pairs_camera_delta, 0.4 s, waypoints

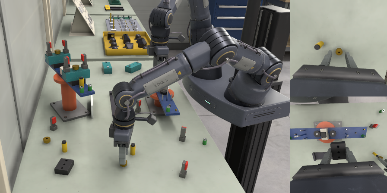R 50 -99 1281, -5 89 45, 23 45 -86, 43. L -71 197 1037, -4 89 45, -10 44 -89, 44. Base. Camera 1536, 4 -89 -45

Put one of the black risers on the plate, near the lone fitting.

R: position x=+44 y=+29 z=-19 rotation rx=-0.3 ry=+3.2 rz=+1.3 grip=-10 | L: position x=+0 y=+0 z=+0 | base forward=+0 left=+0 turn_left=+0.0
